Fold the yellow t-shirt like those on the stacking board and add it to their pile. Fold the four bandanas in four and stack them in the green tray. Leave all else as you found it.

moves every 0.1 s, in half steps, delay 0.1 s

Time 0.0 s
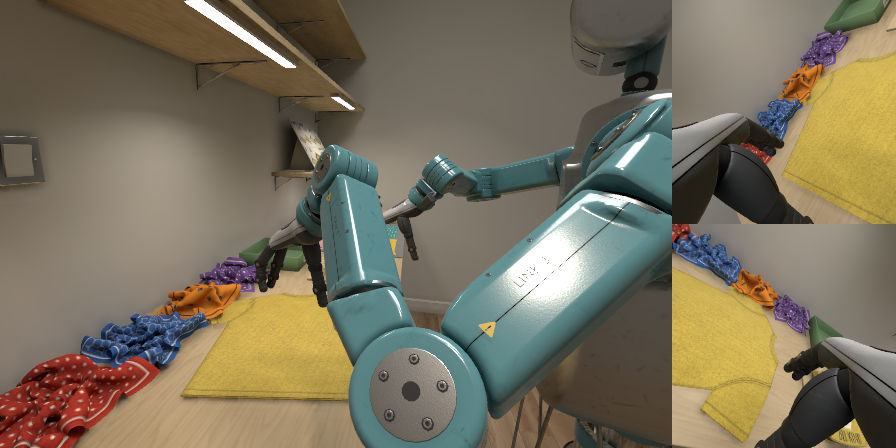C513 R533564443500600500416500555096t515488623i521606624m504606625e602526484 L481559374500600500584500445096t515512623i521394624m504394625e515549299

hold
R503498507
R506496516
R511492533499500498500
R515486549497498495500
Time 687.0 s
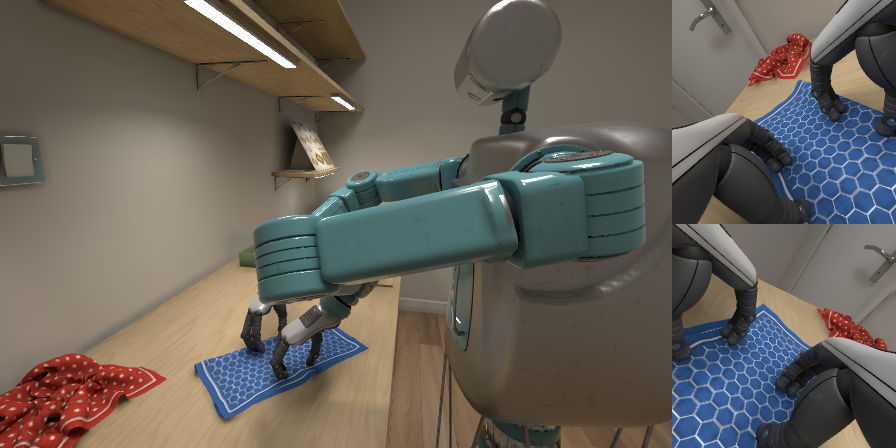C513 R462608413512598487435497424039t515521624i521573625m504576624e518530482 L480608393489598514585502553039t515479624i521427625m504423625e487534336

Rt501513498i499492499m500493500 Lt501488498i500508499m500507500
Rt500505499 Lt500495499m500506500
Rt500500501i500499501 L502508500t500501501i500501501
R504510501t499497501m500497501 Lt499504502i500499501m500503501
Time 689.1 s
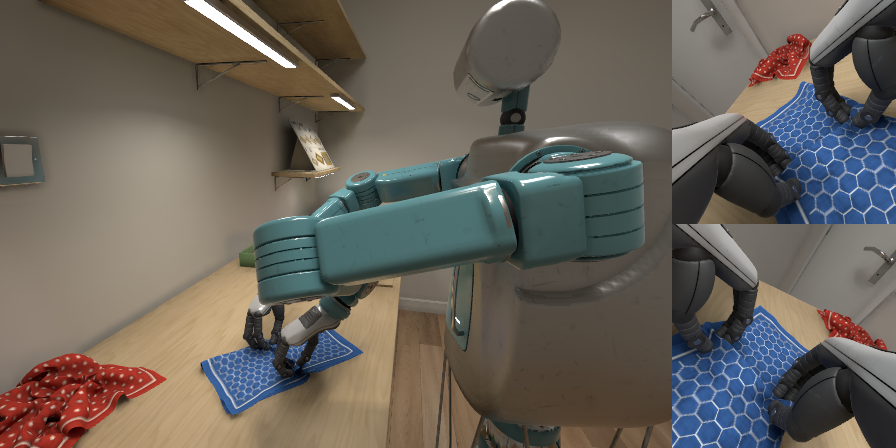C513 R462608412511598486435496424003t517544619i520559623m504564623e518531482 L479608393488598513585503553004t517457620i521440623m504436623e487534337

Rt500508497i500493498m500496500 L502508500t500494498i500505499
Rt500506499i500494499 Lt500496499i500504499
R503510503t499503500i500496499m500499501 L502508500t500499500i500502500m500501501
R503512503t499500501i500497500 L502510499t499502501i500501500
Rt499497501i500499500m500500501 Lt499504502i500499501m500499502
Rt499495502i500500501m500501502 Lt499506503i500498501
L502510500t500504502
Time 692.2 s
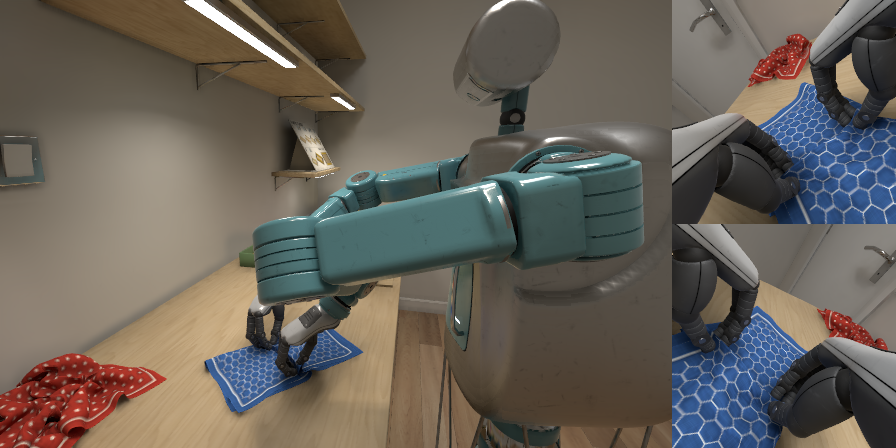C513 R463608413512598486435497424000t516542622i521557624m505559623e519530482 L480608393489598513585503553000t516458622i521443624m504442624e487534336

R500476500m500498500 L500476500
R500476500 L500476500
R500476500i499496499 L500476500
R500476500 L500476500
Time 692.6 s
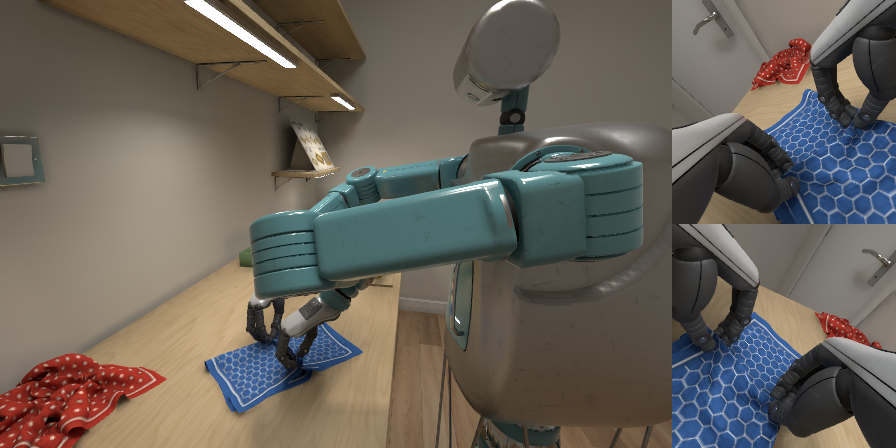C513 R463603413512598487435497424000t516543622i521557624m505558624e519528483 L480603393489598514585502553000t516457622i521443624m504442624e486532336

R500476500 L500476500
R500476500t501506498i500495498 L500478500
R500480500 L500482500e498484501
R500488500 L500488500
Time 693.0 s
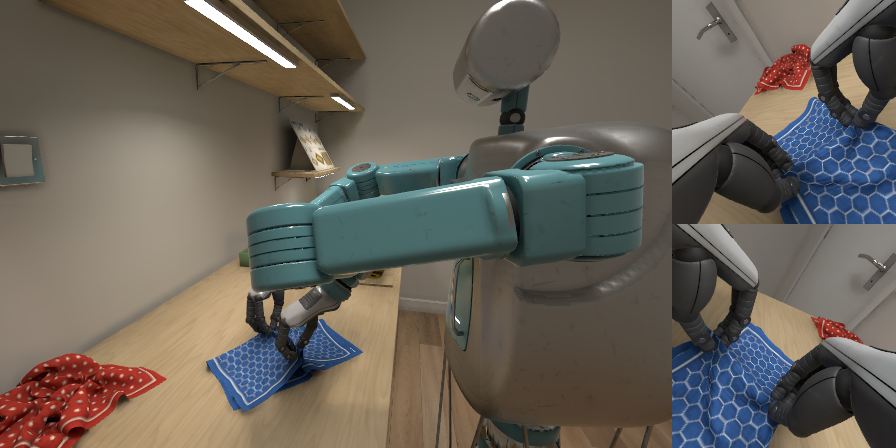C513 R463598413512598487435497424000t516543622i521557624m505558624e519524485 L480598393489598514585502553000t516457622i521443624m504442624e486529335

R500494500 L500494500
hold
R500500500
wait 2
R500494500 L500492500
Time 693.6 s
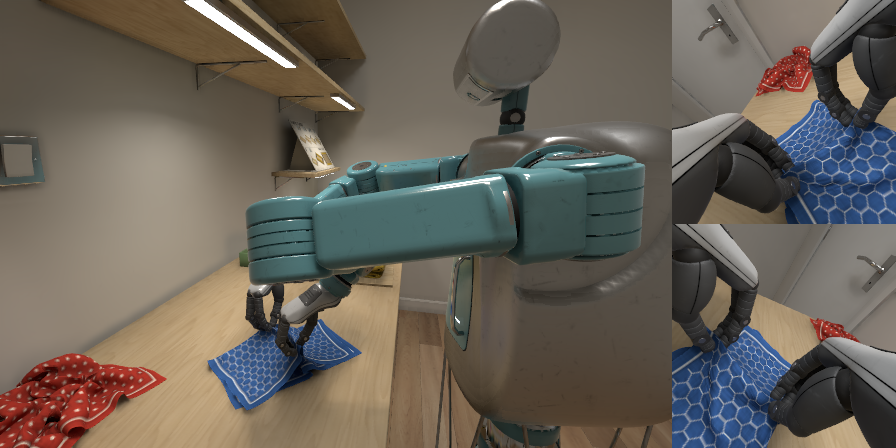C513 R463597413512598487435497424000t516543622i521557624m505558624e519523485 L480597393489598514585502553000t516457622i521443624m504442624e486528335

R500482500 L500482500
R500466500e499474504 L500468500
R500456500e499466504 L502456500
R500444500 L500444500
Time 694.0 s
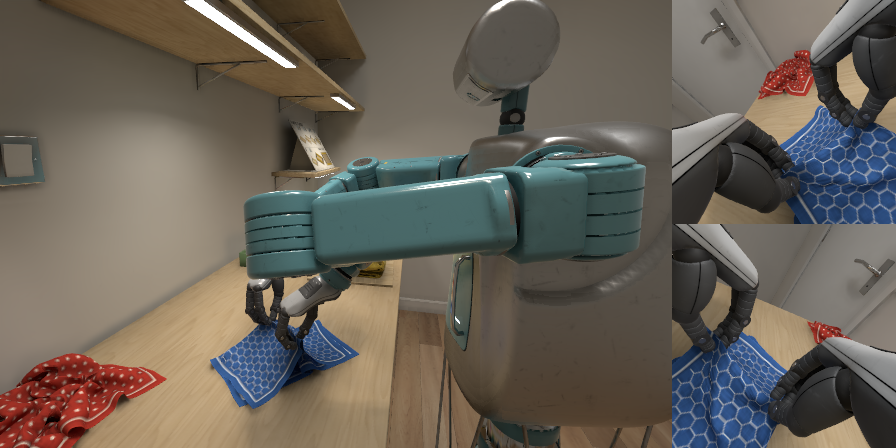C513 R463592413512598486435497424000t516543622i521557624m505558624e519521485 L480592393489598514585502553000t516457622i521443624m504442624e485526334

R500436500502498500500 L500436500
R500432502 L500432500e497450497
R500432502500500500500 L500432500498502500500e498430500
R494434509497508503500 L493434503497508503500e502430500
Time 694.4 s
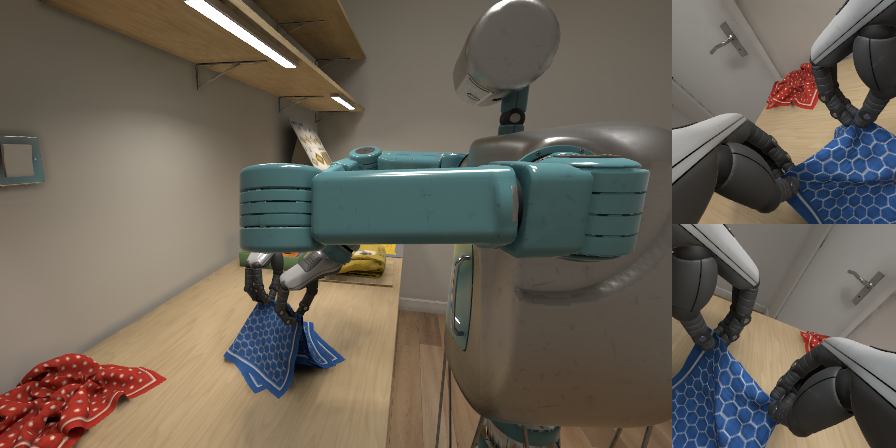C513 R463579413511599487436498423000t516543622i521557624m505558624e520513487 L480579393489598514585502553000t516457622i521443624m504442624e484518333

R487436513495516505500 L484438506496516507500e506430499
R476446521494520507500 L469446511494520509500e507432496
R467454527494520509500 L456454514494520509500e508446494
R464460530494520509500 L449460517496520507500e507464489
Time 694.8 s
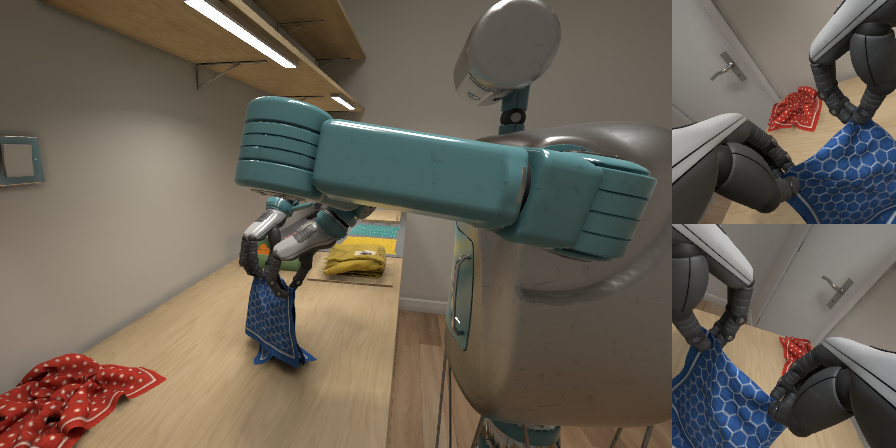C513 R459566416506598483428492431000t516543622i521557624m505558624e522505490 L475566394485598512590508543000t516457622i521443624m504442624e485503333

R464462530494520507500 L445460516496520507500
R469462526494520509500 L445460514496520509500
R475462521496522509500 L448462512495522511500i500505498
R484462515498524510500e515448499 L455464510498524510500
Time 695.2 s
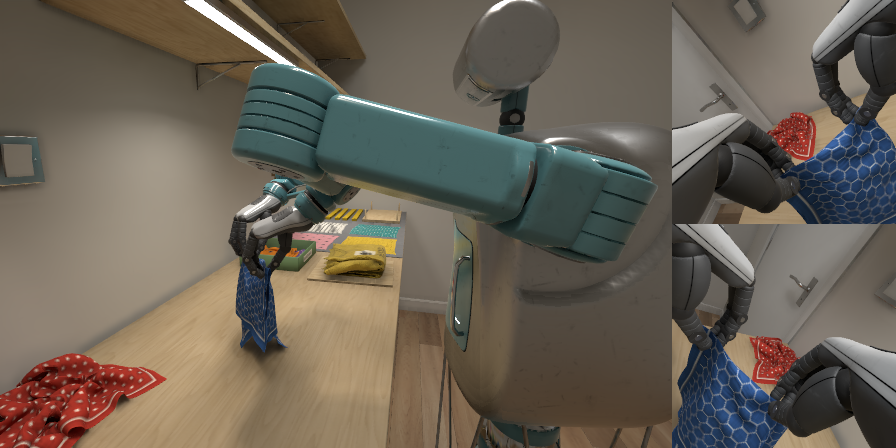C513 R452558422497598479419485443000t516543622i521557624m505558624e525501493 L464558397481598511595515529000t516457622i521442624m504442624e487497330

R492464506498526508500e514438491 L462466505498526508500e502496466
R498466501498528508500 L465466502500528508500t500494498m500502499e503494460
R498470501498528508500e506468491 L465468500500528510500e504494458
R498470501498528508500e510470494 L467468500500528510500e503492460
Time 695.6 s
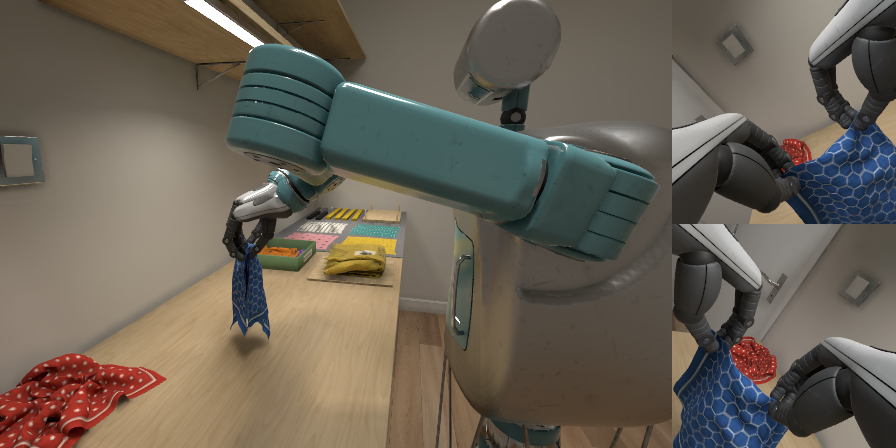C513 R450551423487597479411479459000t516543622i521557624m505558624e528490491 L455551398478597513597521510000t516457622i521443624m504442624e487495324

R500470502498528508500e509476496 L469470501500528508500m500502500e506494458
R500470500498528508500 L470470497500528508500e508494459
R499472498498528508500 L472472495500528508500e508496457
R498474500498530508500 L474474496500528508500e508502459
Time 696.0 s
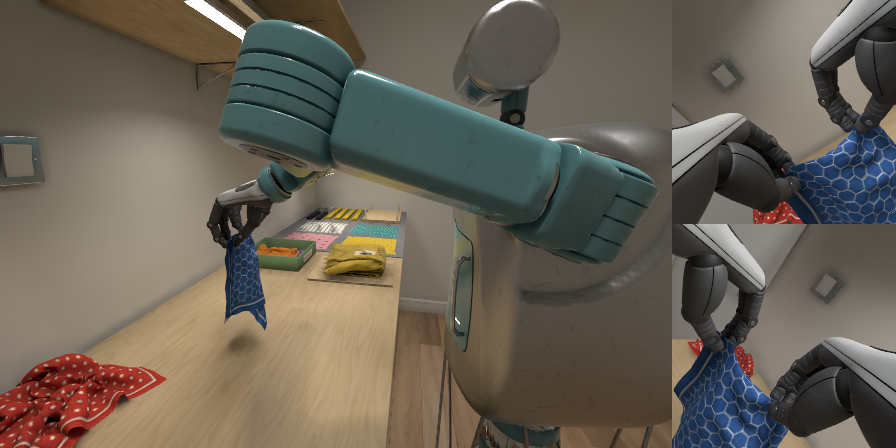C513 R449545424477596481406474478000t516543622i521557624m505558624e530486491 L449545398475595518596527490000t516457622i521442624m504442624e489493316

R499476498500528508500 L475476494500528508500e509500461
R499482498498524508500 L480482491501526506500
R499484496499520506500 L483484492501520506500
R500490498499516504500 L489492493501514504500t500493498
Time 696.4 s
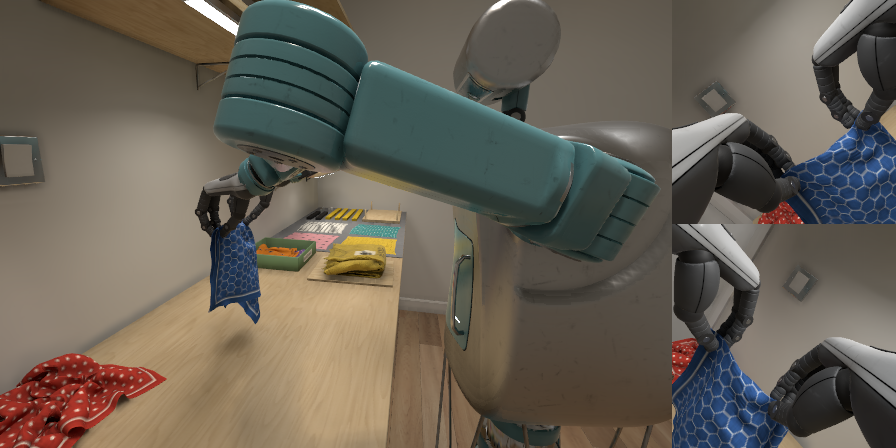C513 R448540423469594485405468496000t516543622i521557624m505558624e529485489 L444540397474594523590532472000t516457622i521442624m504442624e491493308

R499492498501510504500 L493494496501510502500
R500498500500506502500 Lm500502499
L500498500500502500500
Li499506498m500503499
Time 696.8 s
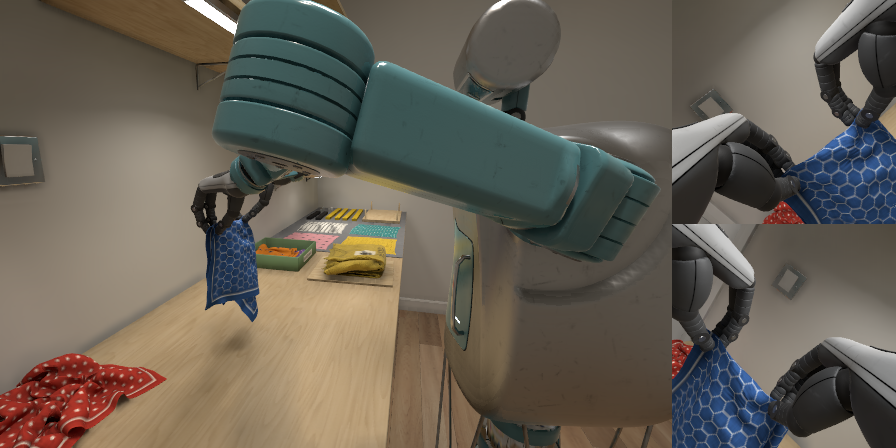C513 R448539423466593487406466503000t516543622i521557624m505558624e528484488 L443539397473593525588534467000t516457622i521442624m504442625e491494305

R500500500
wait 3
B500498500
B500493500
B500486500
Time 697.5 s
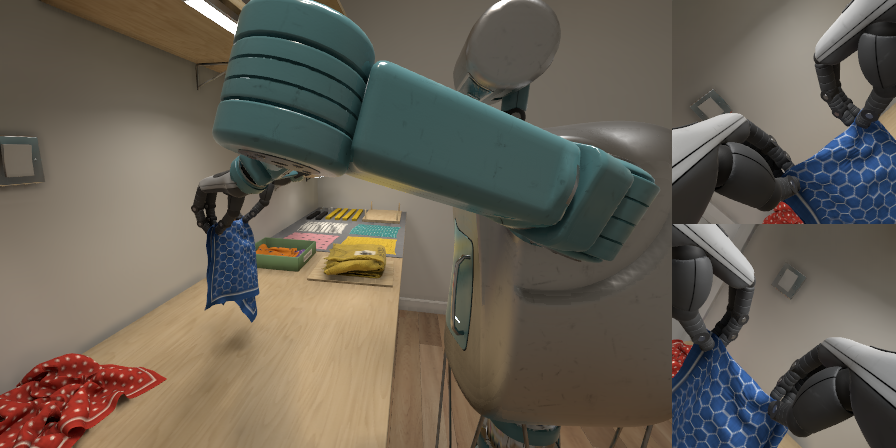C513 R448539423466593487406466503000t516543622i521557624m505558624e528484488 L443539397474593525588534467000t516457622i521442624m504443624e492494305

B500478500
B500471500
B500464500
B500458500
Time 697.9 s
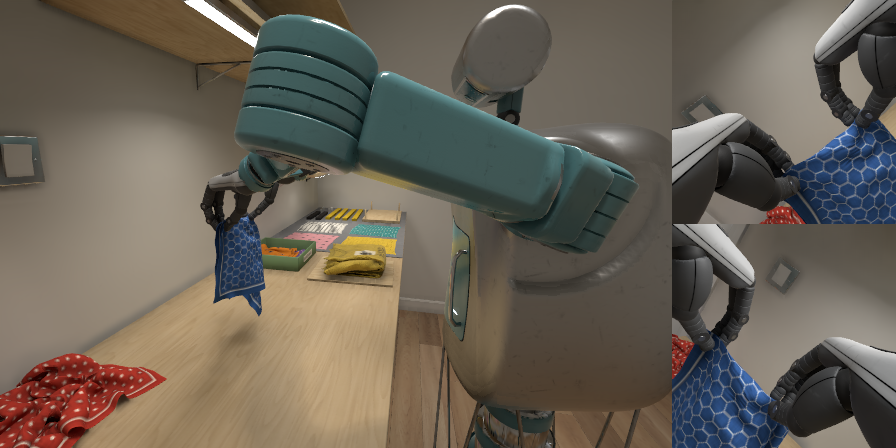C513 R450539432466593487406466503000t516543622i521557624m505558624e530484496 L445539405474593525588534467000t516457622i521442624m504443624e493494313

B501452500
B501447500
B500442500
B500438501
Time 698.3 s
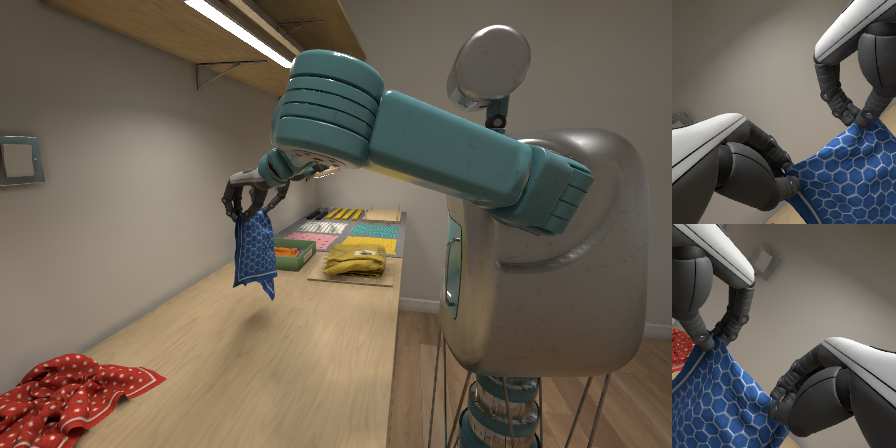C513 R454539452466593487406466503000t516543622i521557624m505558624e533484517 L448539426474593525588534467000t516457622i521442624m504443624e497494334

B500435501
B501433500
B501431500
B500429500
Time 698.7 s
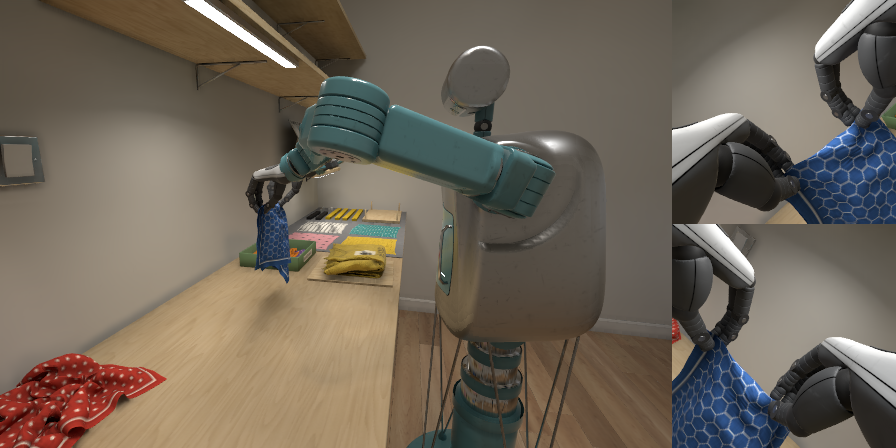C513 R459539476466593487406466503000t516543622i521557624m505558624e539484544 L453539450474593525588534467000t516457622i521442624m504443624e503494361

B500429500
B500430500
B501431500
B501433500
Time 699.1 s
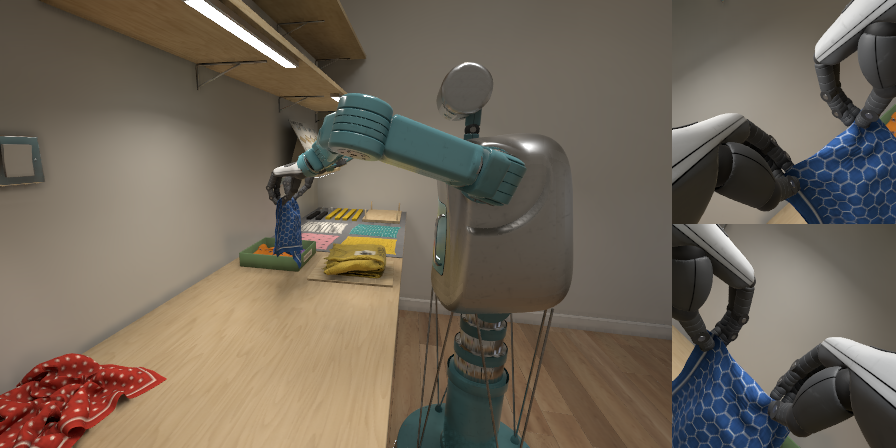C513 R465539511466593487406466503000t516543622i521557624m505558624e545484575 L460538484473593525588534467000t516457622i521442624m504443624e509494392

B500436500
B500440501
L500500498 B500444501
B500449500
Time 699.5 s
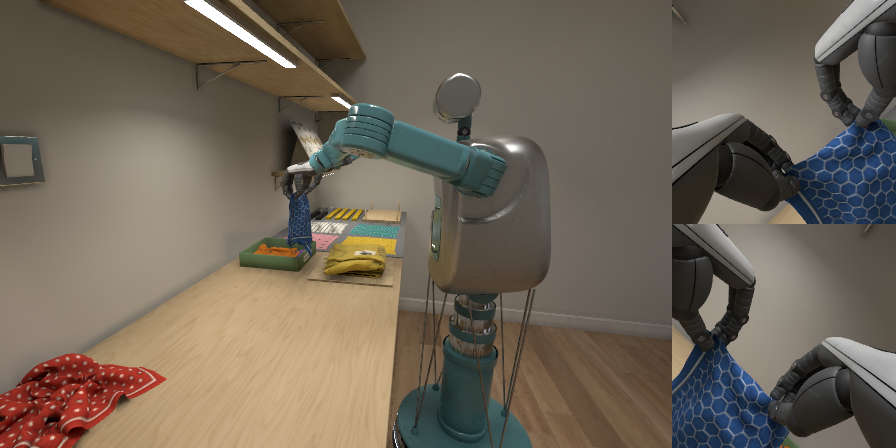C513 R471539538466593487406466503000t516543622i521557624m505558624e550484603 L465539512473593524588534467000t516457622i521442624m504443624e514494420

B500454500
B501460500
B501467500
B500474500
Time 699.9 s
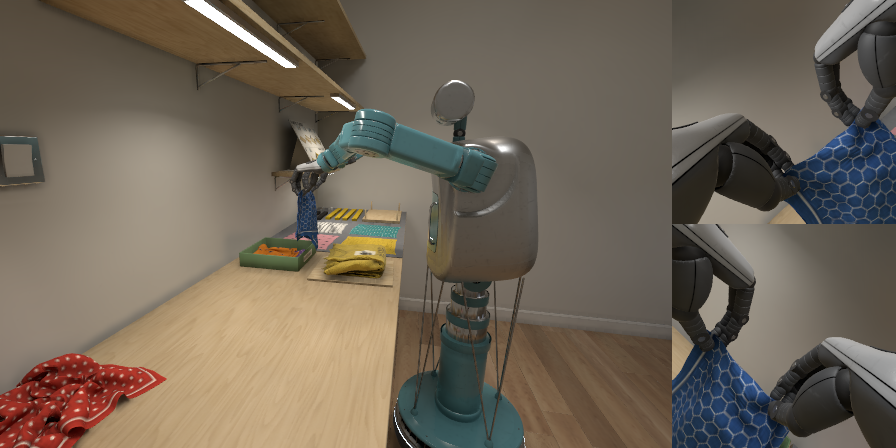C513 R475539559466593487406466502000t516543622i521557624m505558624e554484623 L469539532473593524588534467000t516457622i521442624m504443624e518494440

B500481500
B500488500
hold
hold
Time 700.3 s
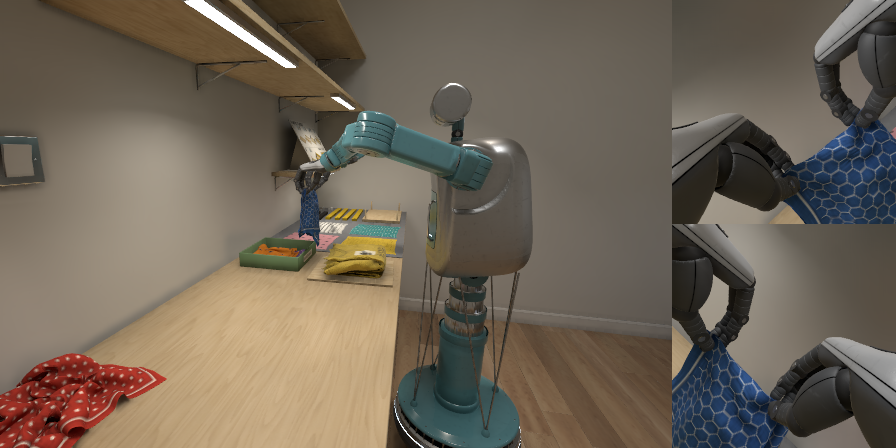C513 R476539568466593487406466502000t516543622i521557624m505558624e555484632 L471539541473593524588534467000t516457622i521442624m504443624e520494449

hold
hold
hold
hold
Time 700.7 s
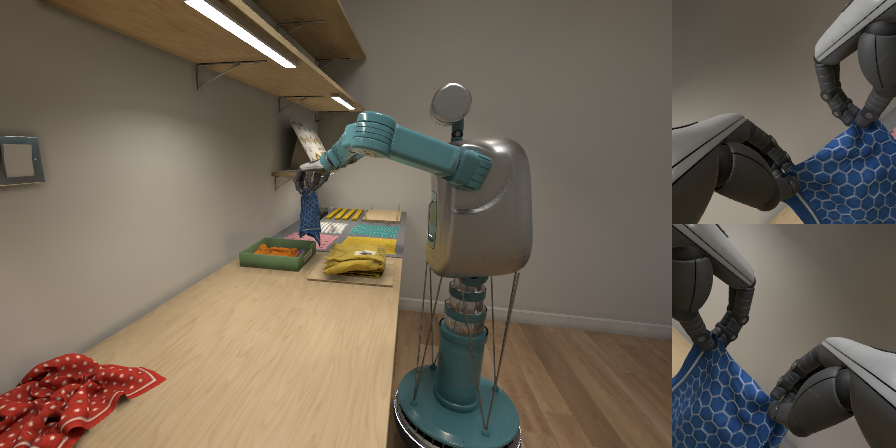C513 R476539567466593487406466502000t516543622i521557624m505558624e555484632 L471539541473593525588534467000t516457622i521442624m504443624e520494449

hold
hold
hold
hold
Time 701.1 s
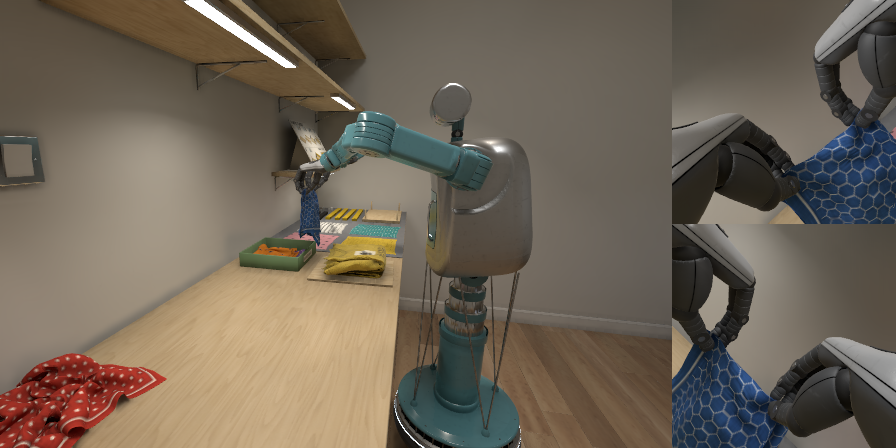C513 R476539567466593487406466502000t516543622i521557624m505558624e555484632 L471539541473593524588534467000t516457622i521442624m504443624e520494449

hold
hold
hold
hold
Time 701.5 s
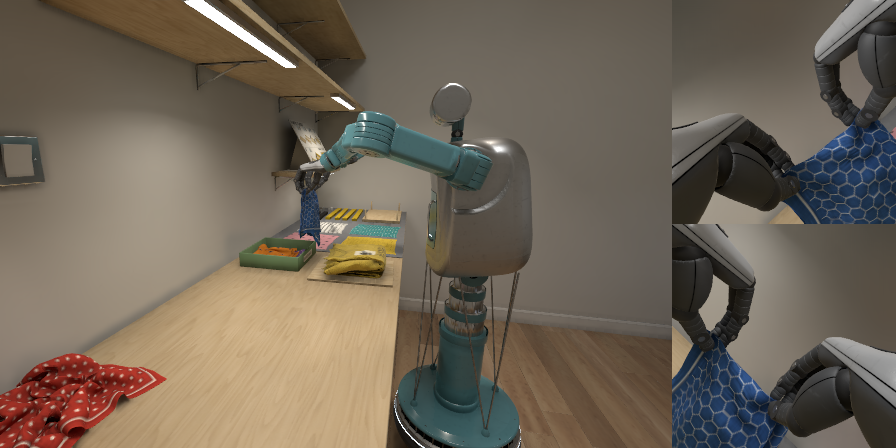C513 R476539567466593487406466502000t516543622i521557624m505558624e555484632 L471539541473593524588534467000t516457622i521442624m504443624e520494449

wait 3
R500502500 L500502500
R498512500e490548516 L500512500e490544498
R498528500e479600530 L498528501e479594493
R498548501e474628531 L496548501e475620494
R496556501e476634523 L496556499500500498500e478626499
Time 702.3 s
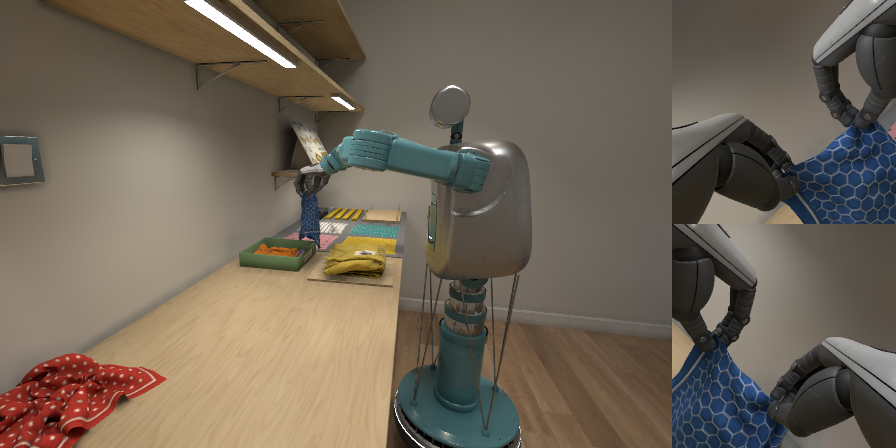C513 R476543567466593487406466502000t516543622i521557624m505558624e553494635 L471543541474593524588534467000t516457622i521442624m504443624e518503448

R498548500500500500500e480612516 L500548500e481604502
R500540502e483596510 L498540500e485588505
R500538500e484588506 L500540500e485582505
R500540500e483586504 L500540500e484582506
